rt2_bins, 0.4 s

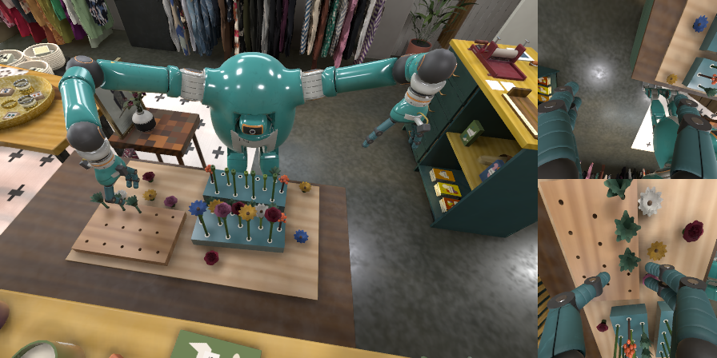R 465 -412 164, 0 0 -100, -97 23 0, 48, tips 0 -33 145, 12 32 147, -12 32 146. L 426 395 324, 0 0 -100, 0 -100 0, 126, tips 0 75 145, 12 -74 147, -12 -74 147. Base. Camera 933 -30 823, -61 8 -79, 7 100 5

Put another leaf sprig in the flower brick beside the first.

0 127 124 105 128 128 128 158 128 128 128 128 128 128 128 128 128 128 128 128 128 128 128 0 128 128 128 128 128 128 128 128 128 128 128 128
